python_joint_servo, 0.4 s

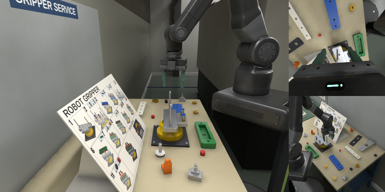R joints -60 29 114 0 37 -62, 285 266 980, 0 0 -100, -85 -53 0, 72. Torso joints 543. Base. Camera -294 848 1201, 77 -55 -32, -59 -81 -3
arm.servo_j([-1.054, 0.514, 1.989, 0.005, 0.639, -1.076])
arm.gripper.move(0.072)
torso.move(0.543)
base.move(0.000, 0.000, 0.000)

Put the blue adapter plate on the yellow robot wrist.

arm.servo_j([-0.859, 0.716, 2.046, -0.014, 0.382, -1.327])
